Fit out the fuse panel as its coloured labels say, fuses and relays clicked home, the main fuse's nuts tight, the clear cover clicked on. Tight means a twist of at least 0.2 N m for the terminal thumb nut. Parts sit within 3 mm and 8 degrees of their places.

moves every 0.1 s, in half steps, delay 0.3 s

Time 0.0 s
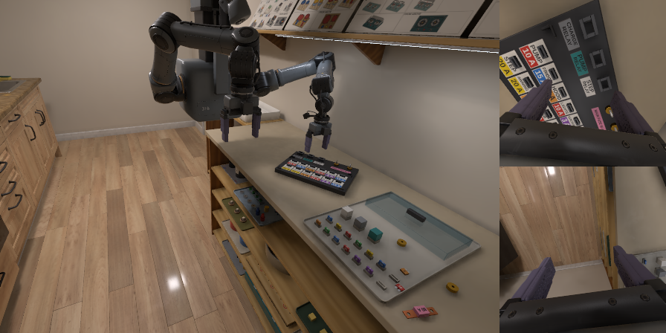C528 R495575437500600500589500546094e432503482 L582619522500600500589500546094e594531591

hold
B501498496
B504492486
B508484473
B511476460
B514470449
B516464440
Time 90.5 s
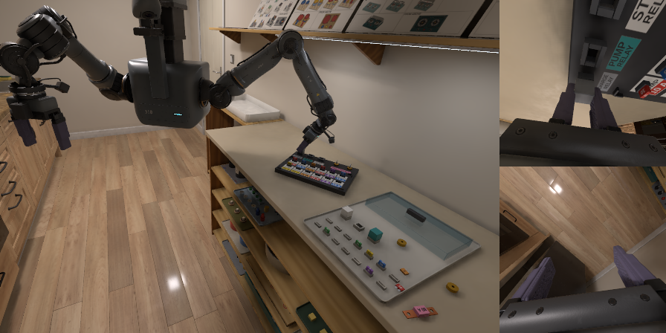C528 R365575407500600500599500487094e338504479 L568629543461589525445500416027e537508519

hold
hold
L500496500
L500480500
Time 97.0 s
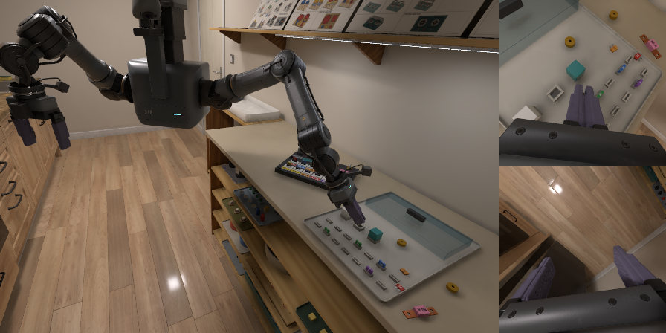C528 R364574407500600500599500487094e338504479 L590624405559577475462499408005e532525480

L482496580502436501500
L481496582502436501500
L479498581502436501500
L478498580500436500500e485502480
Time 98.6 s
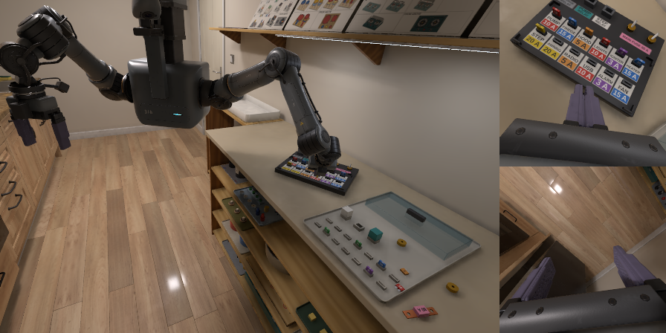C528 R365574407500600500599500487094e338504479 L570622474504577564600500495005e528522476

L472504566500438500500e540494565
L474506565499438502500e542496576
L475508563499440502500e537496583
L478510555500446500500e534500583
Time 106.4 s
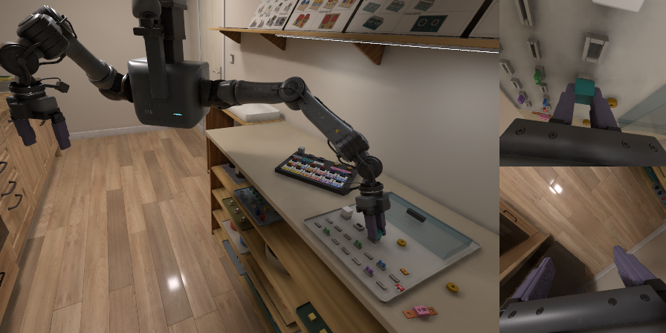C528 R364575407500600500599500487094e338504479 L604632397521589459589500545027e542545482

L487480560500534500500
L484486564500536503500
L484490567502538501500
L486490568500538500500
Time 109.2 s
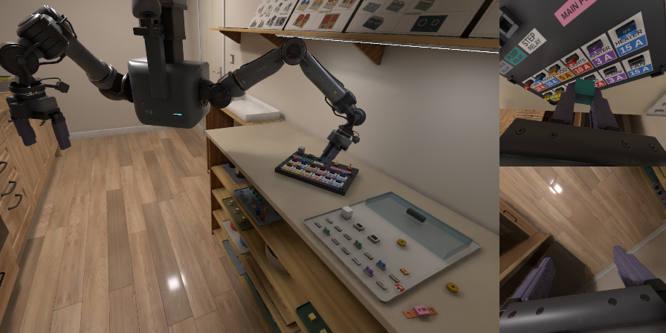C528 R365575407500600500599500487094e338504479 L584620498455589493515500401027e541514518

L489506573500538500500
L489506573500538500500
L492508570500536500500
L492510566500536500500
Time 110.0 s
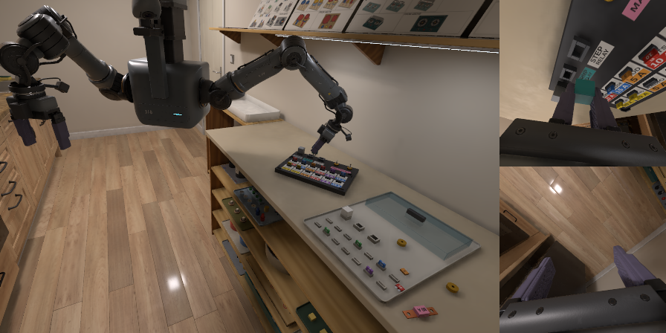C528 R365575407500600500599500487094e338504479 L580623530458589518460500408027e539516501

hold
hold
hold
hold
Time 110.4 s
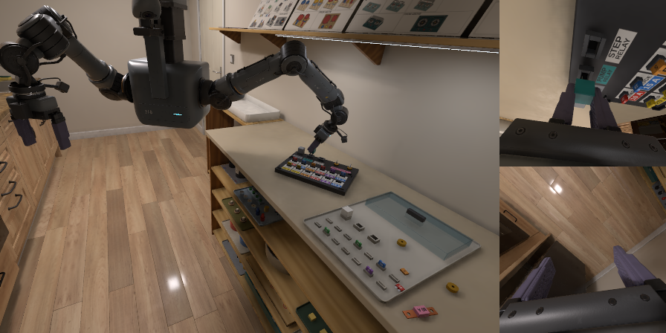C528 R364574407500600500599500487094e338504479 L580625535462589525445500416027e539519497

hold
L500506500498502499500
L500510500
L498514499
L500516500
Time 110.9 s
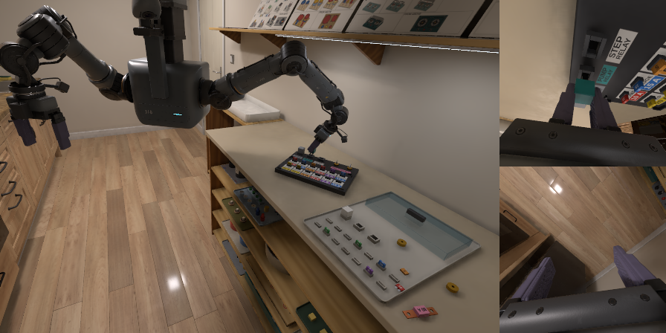C528 R365575407500600500599500487094e338504479 L580625535462589525445500417027e539519497

L500516500
L500518500
L501522498
L501524498500500497500
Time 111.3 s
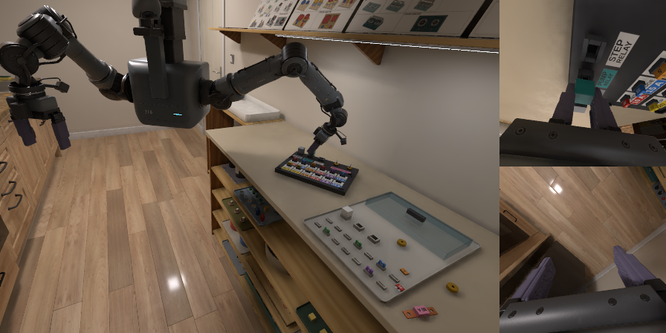C528 R365574407500600500599500487094e338504479 L579628535461589525445500417027e540521497

L501522498
hold
hold
L500508500
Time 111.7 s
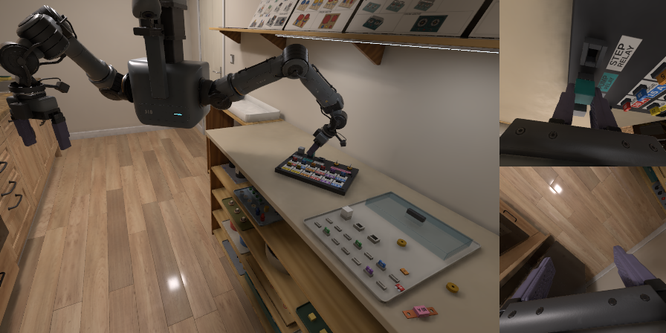C528 R365575407500600500599500487094e338504479 L579630535461589525445500416027e540522497

L500502500500500500517
L500500500
hold
hold
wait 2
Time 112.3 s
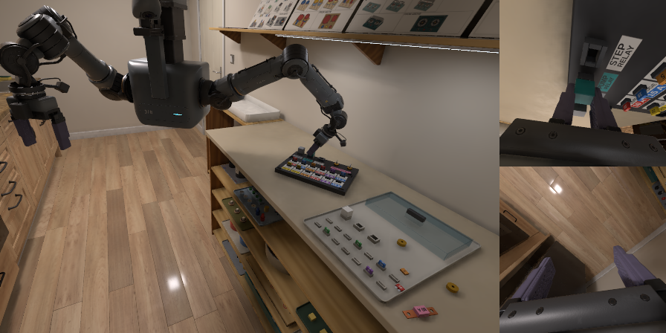C528 R365575407500600500599500487094e338504479 L579630535461589525445500416033e540522497

L500496500
L500480500
L501460496
L503454475500494497500
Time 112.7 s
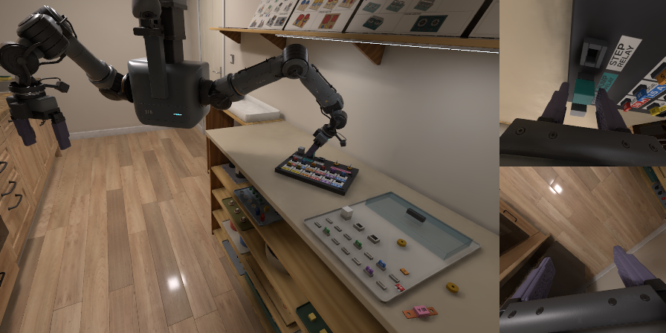C528 R365574407500600500599500487094e338504479 L579629535461589525445500416044e540521497

L504460449496488495500
L506470419496482492500
L509476398496476492500
L511484385495472489500
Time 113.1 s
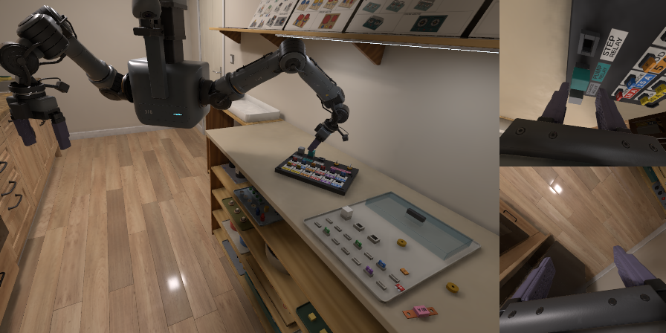C528 R365574407500600500599500487094e338504479 L580621529462590522449500414044e536515497

L511490380495470487500e485480507
L511494378493468485500e489486502
L511496378495468487500e492490501
L511498378496468485500
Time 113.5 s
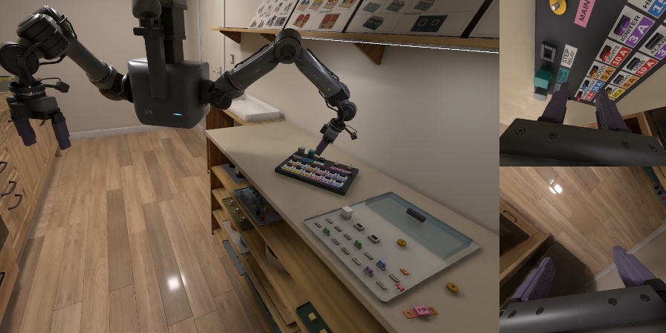C528 R365575407500600500599500487094e338504479 L582617505467593512467501405044e532508500

L512502379499468484500
L511504380499468484500
L511506380499468484500
L511508380500468486500
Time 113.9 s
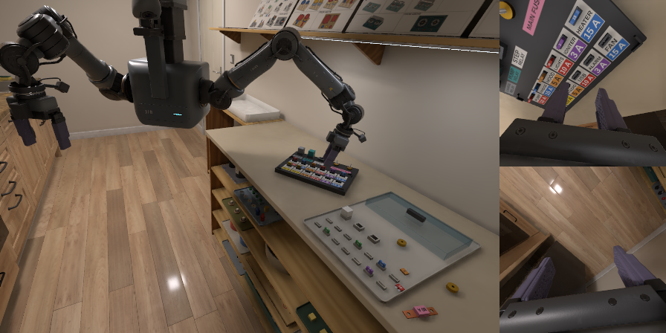C528 R365575407500600500599500487094e338504479 L585616478475597503492501400044e531508499

L513512382500468486500
L513516382502468484500
L512522386503468485500
L510526399503472485500
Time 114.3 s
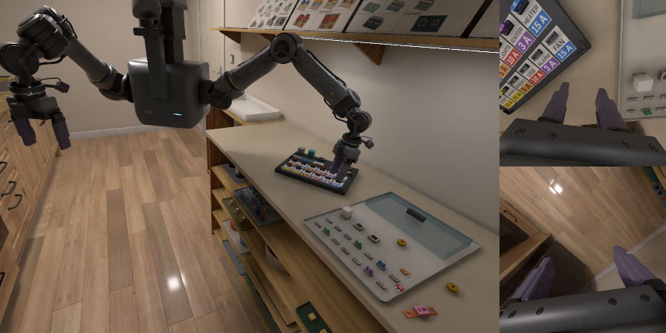C528 R365575407500600500599500487094e338504479 L587618452486599498517501401044e531512492

L508530420504476488500
L507534446503480490500
L505532469501484491500
L502520487501492496500
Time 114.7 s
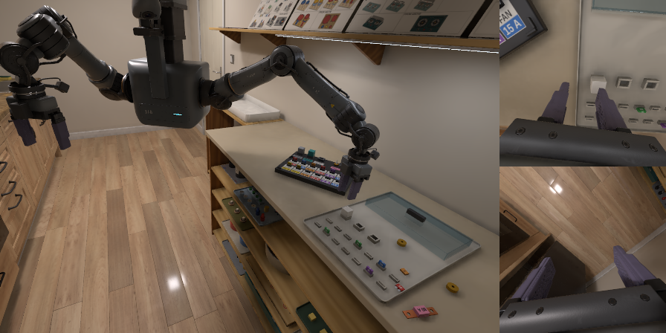C528 R365574407500600500599500487094e338504479 L589623429496600499538501407044e531523480

hold
hold
L502500501
L500504500
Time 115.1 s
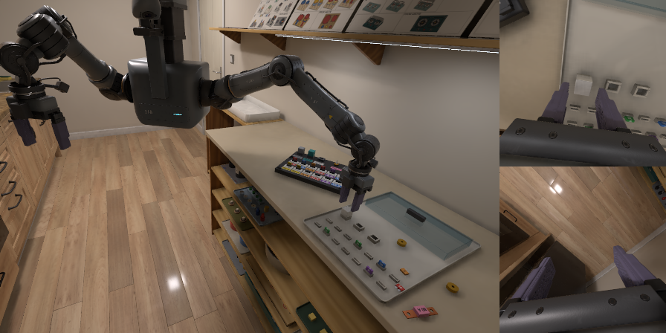C528 R365574407500600500599500487094e338504479 L590628425500600500545500411044e531527476

L502518501
L500532503500498500500
L500534503
L500528500
L498516499
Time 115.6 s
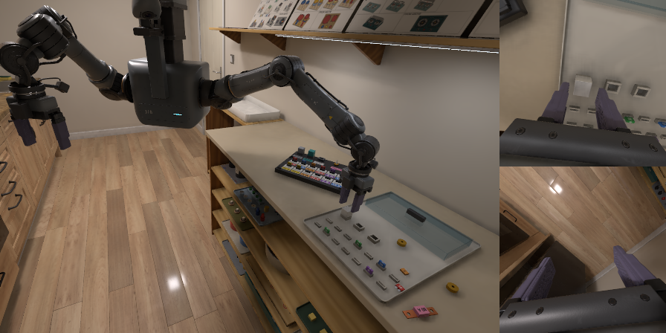C528 R365574407500600500599500487094e338504479 L590630425500600500545500411044e532529476

L500506500
hold
L500500500500500500460
L499500502500500500460
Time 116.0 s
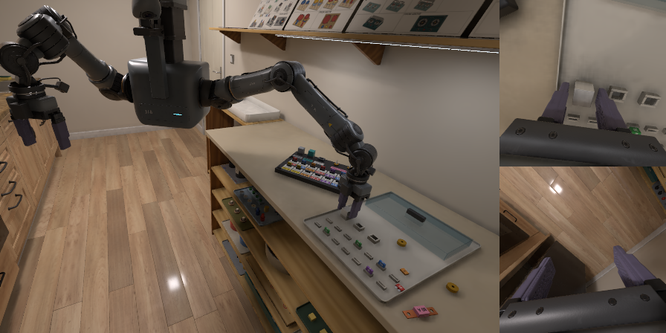C528 R365575407500600500599500487094e338504479 L590635425500600500545500411044e532531475

L500500500500500500460
hold
L500500500500500500470
hold
hold
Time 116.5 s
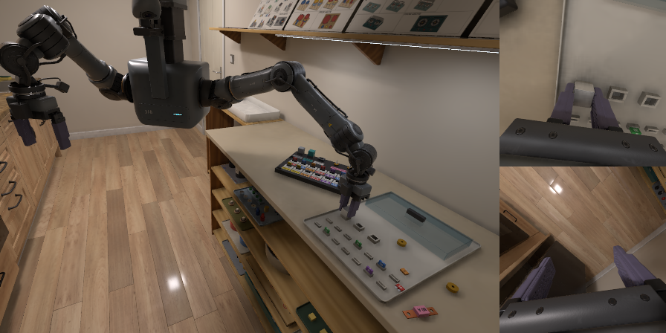C528 R365575407500600500599500487094e338504479 L590635425500600500545500411027e532531475

hold
L500478500e491486499
L499458504
L501450523500498500500
L503456551500494500500
L502466580500490500500
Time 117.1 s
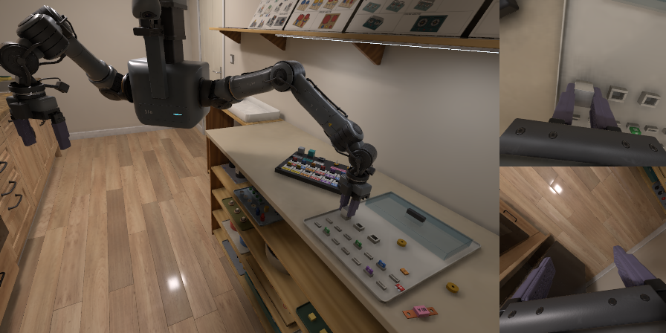C528 R364575407500600500599500487094e338504479 L590632426500600500545500411027e531528476

L503472603502486501500
L503480617502484501500e497444559
L504484623502482501500e495450558
L502490624502482501500e495458558
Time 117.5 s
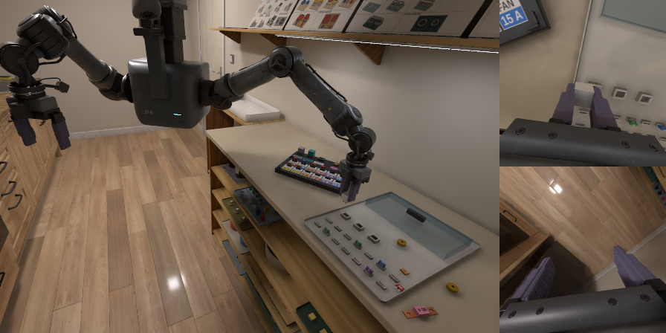C528 R365574407500600500599500487094e338504479 L590623439501600500550499414027e530516486

L502492624500482500500e497464557
L502496624500482500500e498470555
L504498623500482500500e497476552
L504500626502482501500
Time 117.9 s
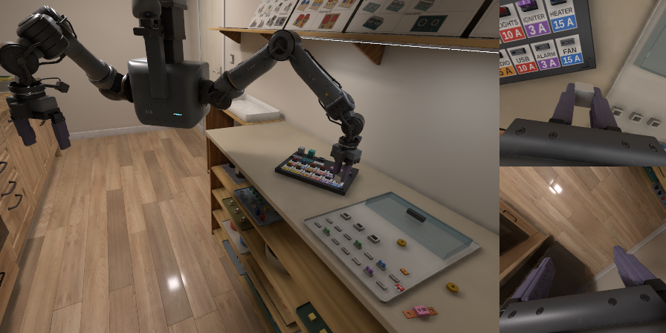C528 R365575407500600500599500487094e338504479 L591620466500600500562500421027e529506499

L504502626502482501500
L504504623500482500500
L503508620500482500500
L502512607502484501500e508502533
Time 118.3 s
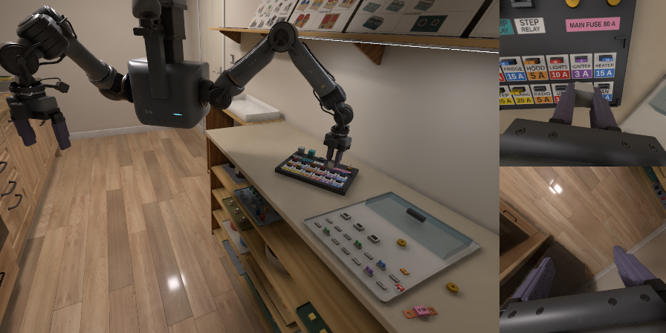C528 R365575407500600500599500487094e338504479 L592620494500600500572500430027e529501511

L501514592503486500500e510506524
L501518567501488498500e509508521
L500520544500490500500
L501512520
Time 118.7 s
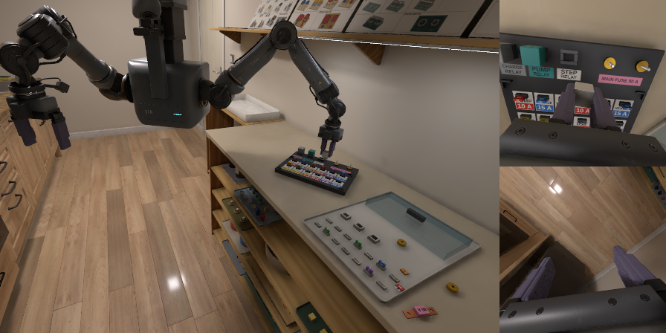C528 R365574407500600500599500487094e338504479 L592622519500600500580500440027e531501520

hold
hold
L500500500
hold
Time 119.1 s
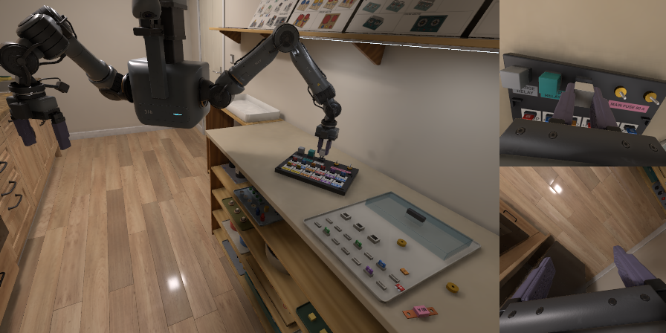C528 R365575407500600500599500487094e338504479 L593625527500600500583500445027e532503522

L500502500
L500508500
L500512500500498500500
L500514500
L500514500
L500516500
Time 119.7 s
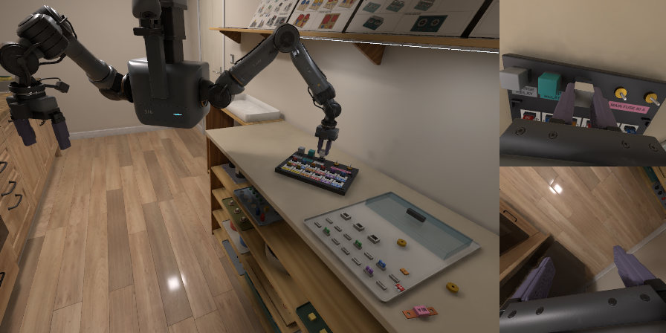C528 R365575407500600500599500487094e338504479 L593627527500600500584500445027e533504522

L499520502
L499524502
L499524502
L499520502501500498500
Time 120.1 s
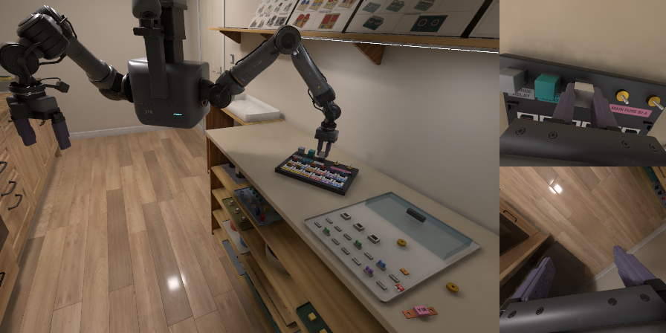C528 R365575407500600500599500487094e338504479 L593629527500600500584500445027e534505522

hold
hold
L500508500
L500502500500500500517
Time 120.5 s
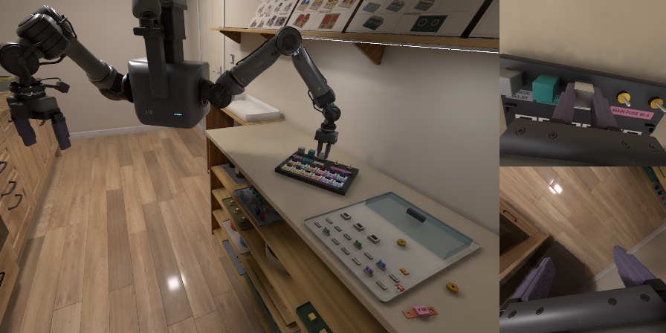C528 R365575407500600500599500487094e338504479 L593630527500600500584500445027e535505522

hold
L502500501
hold
hold
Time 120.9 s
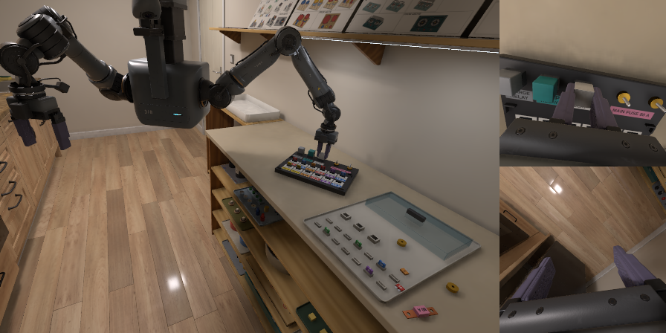C528 R365575407500600500599500487094e338504479 L593630527500600500584500445027e535505522

hold
L500496500
L500480500
L500458500
L500432500
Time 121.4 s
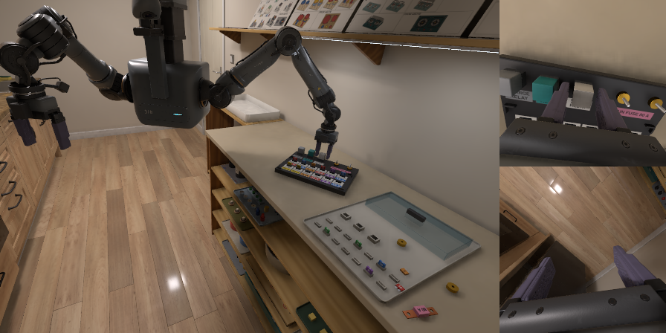C528 R365574407500600500599500487094e338504479 L593630527500600500584500445044e535505522

L500416500
L500420500
L500432500e468472480
L500444500e477486442
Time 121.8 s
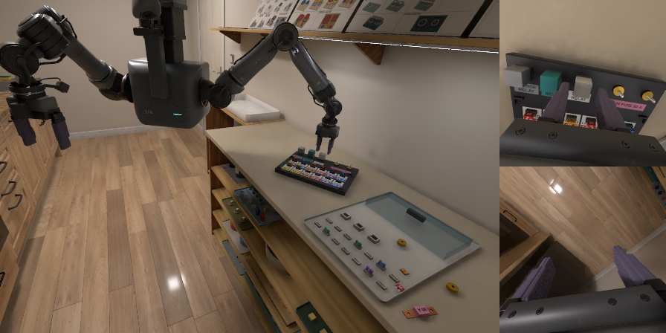C528 R365574407500600500599500487094e338504479 L593618527500600500584500445044e528498523

L500468500e489498450
L500490500
hold
hold
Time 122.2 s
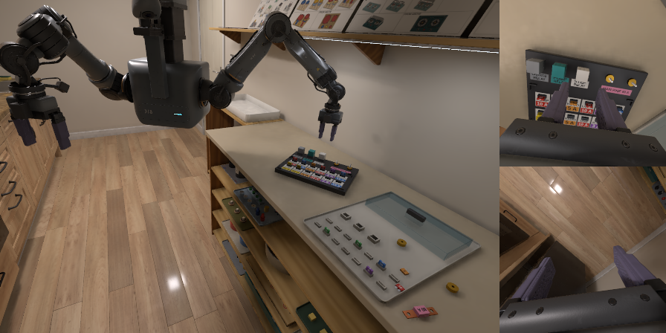C528 R365575407500600500599500487094e338504479 L593604527500600501584500445044e522494515

hold
hold
B498501498
B495503491
B490506481
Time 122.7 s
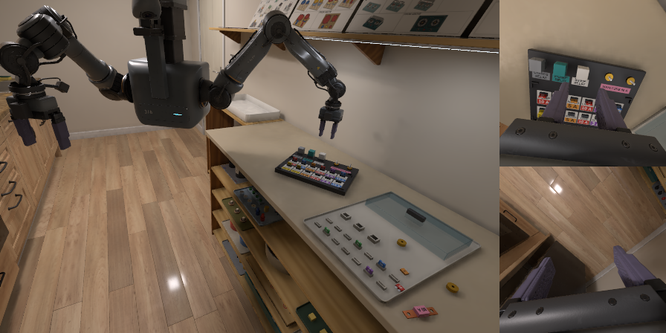C528 R365574407500600500599500487094e338504479 L593604527500600500584500445044e522494515

B484508471
B479511462
L499500502 B475514454
B471517446
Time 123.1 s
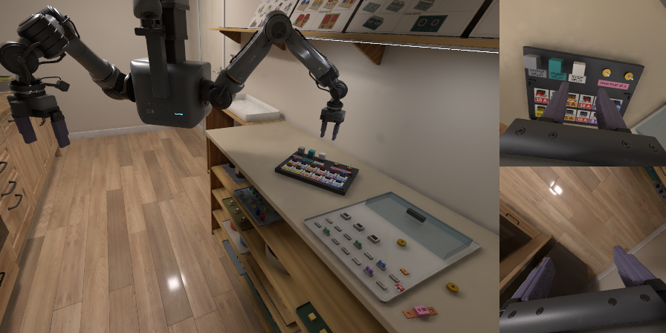C528 R360574413500600500598500482094e338504487 L595604521500600500581500441044e524494513

B468519440
B465520434
B462522429
B460524426
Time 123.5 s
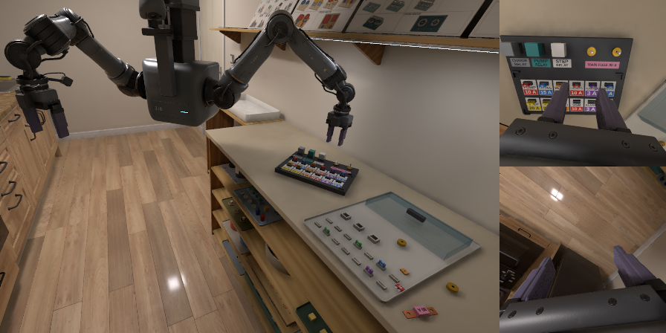C528 R349574434500600500594500466094e339504511 L597604503500600500570500429044e526494506

B458525422
B458525421
B458525420
B458525421
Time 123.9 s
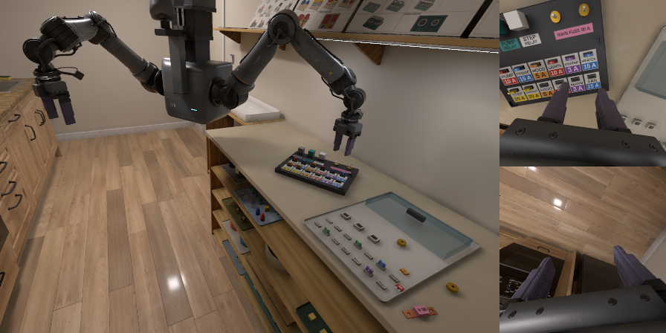C528 R339575467500600500584500446094e346504543 L597604477500600500552500415044e528494497

B459525423
B461524426
B463522430
B465520435
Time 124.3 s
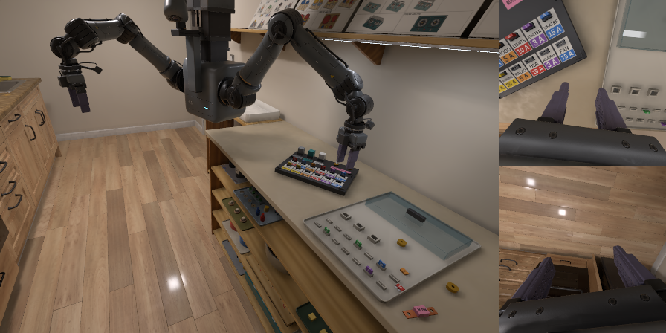C528 R337575502500600500569500427094e362504575 L589604451500600500530500405044e527494486

B469518442
B472516448
B476513456
B481510464
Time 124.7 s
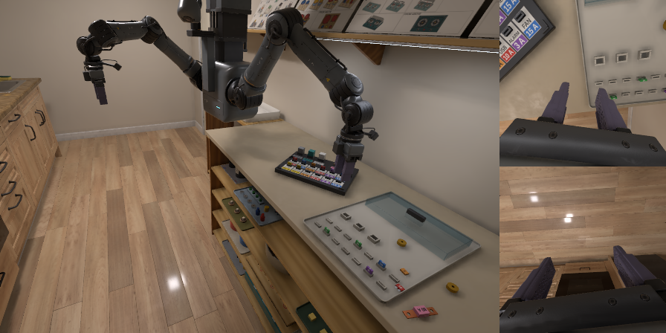C528 R342575532500600500553500415094e381504598 L579604430500600500511500401044e525494477

B486508474
B491505483
B496502492
hold
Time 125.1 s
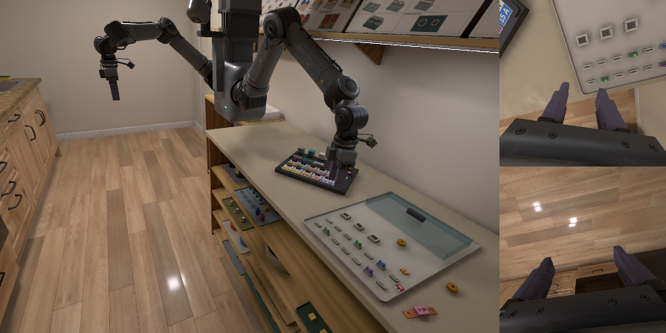C528 R347575548500600500543500410094e394504609 L571604420500600500499500400044e523494473

hold
hold
hold
hold
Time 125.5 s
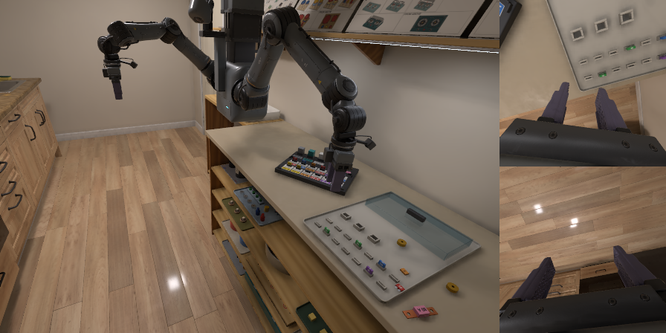C528 R347575550500600500541500409094e395504610 L569604419500600500498500400044e522494472

L507506480500510497478
L515510459499522494500
L520516441499530494500
L525520427499536492500
L530526413497544490500
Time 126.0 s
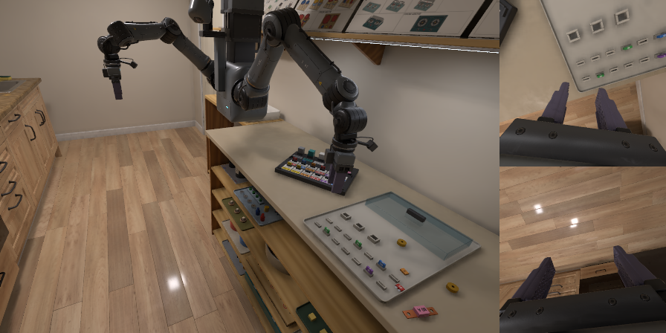C528 R347575550500600500541500409094e395504610 L571605414502600500490500401038e523497469

L532528403495550489500
L533534398494552488500
L533538398493552490500
L532544400491552491500
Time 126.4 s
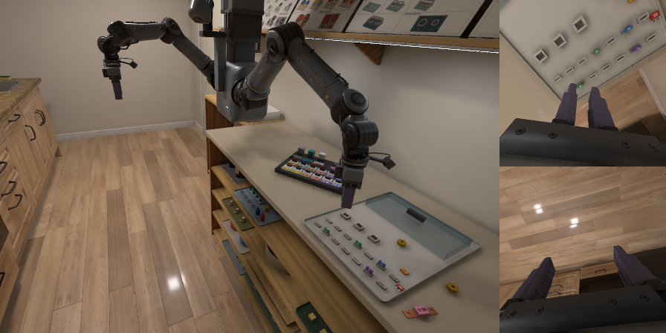C528 R347575550500600500541500409094e395504610 L577610396508600497458500409022e526509458

L531548404490552490500
L525554420489548492500
L518554440490540493500
L511550461492534494500
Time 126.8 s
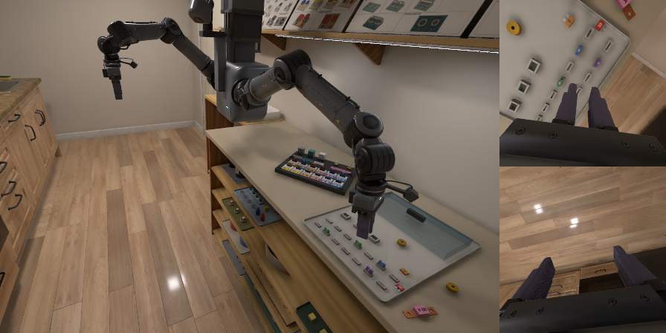C528 R347575550500600500541500409094e395504610 L584620374512599488427500432022e534528449

L505540479492526497500
L503522492496514499500
L501506498
hold
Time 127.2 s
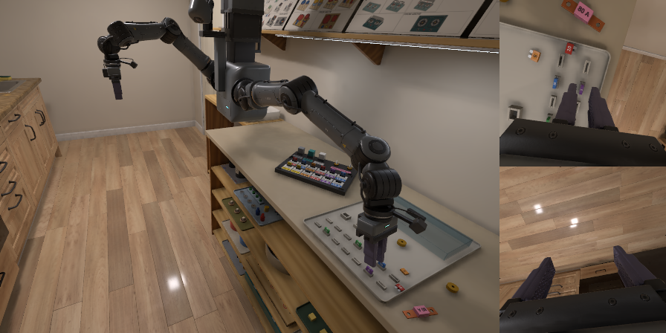C528 R347574550500600500541500409094e395504610 L586630365511597479411500454022e538542447

hold
hold
hold
hold
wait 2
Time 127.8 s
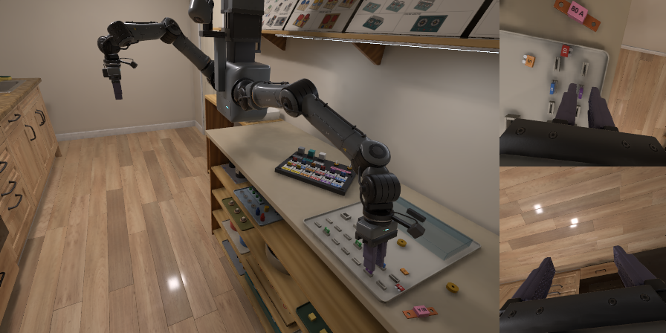C528 R347575550500600500541500409094e395504610 L587631365511597478411500455022e539543447

L502512501500496500500
L500526503500494500500
L500530503500496500500
L500524500
L500512500
hold
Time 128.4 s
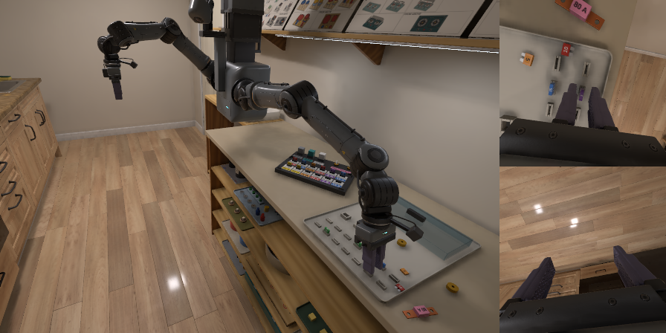C528 R347575550500600500541500409094e395504610 L587635365511597479412500452022e539545446

hold
L500500500500500500478
hold
hold
hold
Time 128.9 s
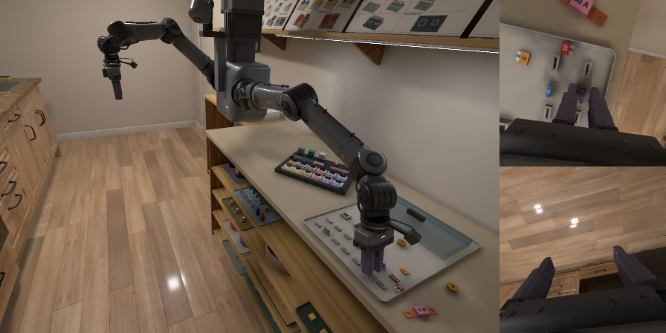C528 R347575550500600500541500409094e395504610 L587637365511597479412500452022e539546446

hold
hold
hold
hold
hold
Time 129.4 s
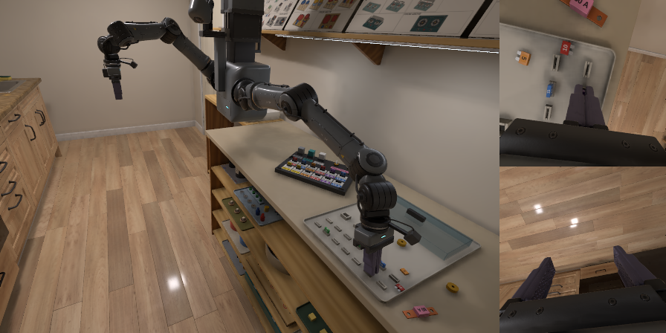C528 R347575550500600500541500409094e395504610 L587637365511597479412500452005e539546446

hold
L500486500
L500470503
L501460523500496500500e480454503
L502460553500494500500
L503464583500492500500
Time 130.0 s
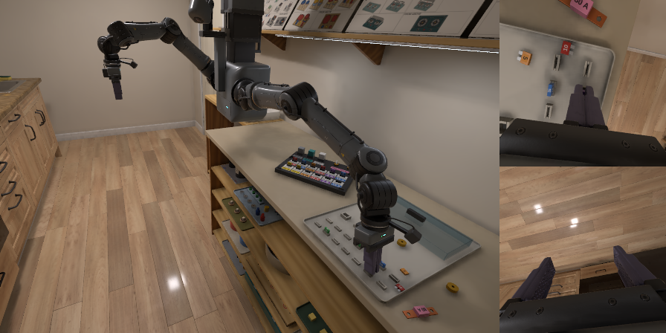C528 R347575550500600500541500409094e395504610 L587634365511597478412500452005e538543446

L502472604502488501500
L501480619502486501500
L504484626502486501500
L504490628502486501500e463448521
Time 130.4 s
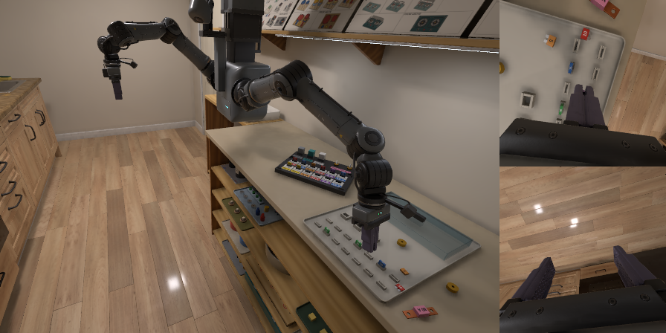C528 R347575550500600500541500409094e395504610 L587626382513597479415500447005e530526449

L504492628503484500500
L504494628503484500500
L504496628502484501500
L504500628502484501500
